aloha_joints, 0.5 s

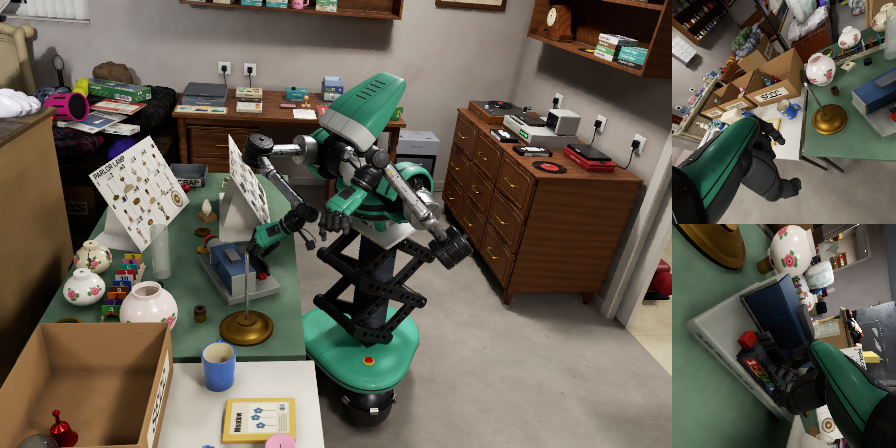R joints 117 8 -107 103 59 -107 91, 502 -11 809, 2 -50 -87, 99 -11 8, 17, tips 15 31 125, 24 63 126, 7 63 126, -10 41 66, -22 39 60. L joints 80 70 -19 118 78 -106 35, 479 325 1045, 0 -1 -100, -100 -1 0, 37, tips 15 -11 124, 15 -83 126, 6 -43 74, -10 -40 66, -21 -39 60. Torso joints 126. Base. Camera 1268 1241 1701, -58 -67 -46, -78 62 8
[1.397, 1.225, -0.323, 2.059, 1.359, -1.848, 0.603, 0.39, 0.015, -0.011, 0.124, 0.015, -0.083, 0.126, 0.006, -0.043, 0.074, -0.010, -0.040, 0.066, -0.021, -0.039, 0.060, 2.042, 0.131, -1.864, 1.803, 1.034, -1.860, 1.581, 0.18, 0.015, 0.031, 0.125, 0.024, 0.063, 0.126, 0.007, 0.063, 0.126, -0.010, 0.041, 0.066, -0.022, 0.039, 0.060, 0.126, 0.000, 0.000, 0.000]

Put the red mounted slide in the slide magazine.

[1.389, 1.228, -0.323, 2.061, 1.358, -1.842, 0.604, 0.39, 0.014, -0.011, 0.124, 0.015, -0.083, 0.126, 0.006, -0.043, 0.074, -0.010, -0.040, 0.066, -0.021, -0.039, 0.060, 2.160, 0.138, -1.846, 1.815, 1.144, -1.852, 1.551, 0.19, 0.015, 0.031, 0.125, 0.024, 0.063, 0.126, 0.007, 0.063, 0.126, -0.010, 0.041, 0.065, -0.021, 0.039, 0.060, 0.127, 0.000, 0.000, 0.000]
